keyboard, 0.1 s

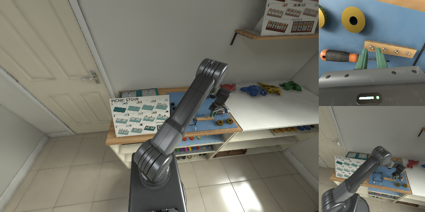R 447 699 568, 0 100 0, -93 0 -36, 20. Base. Head -6 46. Camera 758, 0 72 69, 100 0 0

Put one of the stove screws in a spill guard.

> f3
